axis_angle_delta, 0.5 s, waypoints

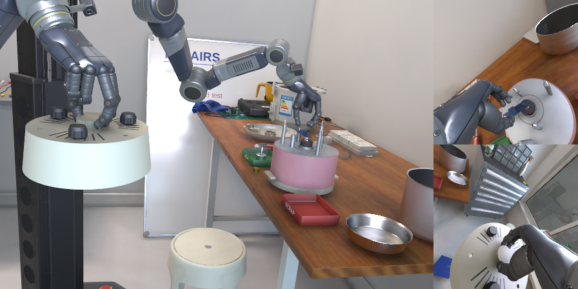R 408 -268 306, 0 0 -100, 99 15 0, 32, tips 15 24 124, 24 70 125, 8 71 125, -10 43 56, -22 42 51. L 455 514 197, -1 0 -100, -67 -74 0, 25, tips 15 -27 124, 24 -66 125, 6 -67 125, -10 -40 66, -21 -39 59. Base. Camera 927 -674 460, -53 80 -28, 81 58 9

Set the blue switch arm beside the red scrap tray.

right position: 0.0 0.0 0.1; gripper: 1.7; thumb: 0.4 2.8 -1.0; index: -0.2 -1.4 -0.4; middle: -0.1 -1.4 -0.5; ring: 0.0 0.0 0.0; little: 0.1 -0.1 0.1
left position: 0.0 0.1 -2.2; rotation: 0.31 -0.58 0.75 0.7; gripper: 2.5; thumb: 0.0 0.0 0.0; index: 0.0 0.0 0.0; middle: 0.0 0.0 0.0; ring: 0.0 0.0 0.0; little: 0.0 0.0 0.0
base: 0.0 0.0 0.0
